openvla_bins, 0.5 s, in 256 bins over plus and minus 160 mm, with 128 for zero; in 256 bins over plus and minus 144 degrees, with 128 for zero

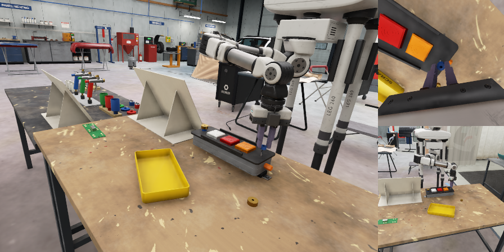R 242 57 719, -6 93 35, 100 8 -3, 19. Base. Camera 407, 6 -93 -36

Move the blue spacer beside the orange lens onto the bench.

127 134 65 126 158 139 31 128 128 128
